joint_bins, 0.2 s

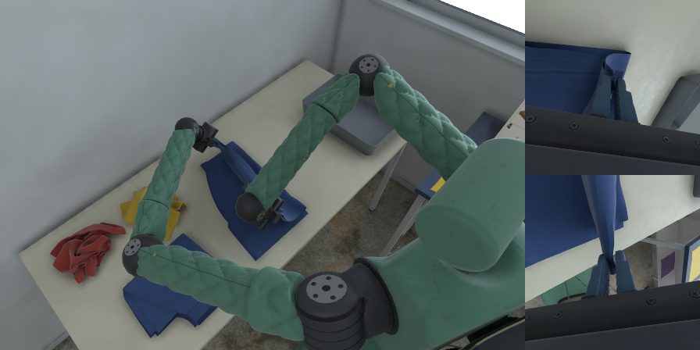R joints 100 -7 -112 111 92 -99 92, 494 181 182, 23 -51 -83, 33 -76 56, 10. L joints 59 45 -64 81 90 -62 49, 933 272 101, 23 -51 -83, 33 -76 56, 7. Torso joints 723. Base. Camera -51 439 1219, 55 -21 -81, -36 -93 -1

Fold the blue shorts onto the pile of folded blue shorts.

121 115 122 116 127 124 130 13 121 131 133 127 135 134 118 17 128 128 128 128
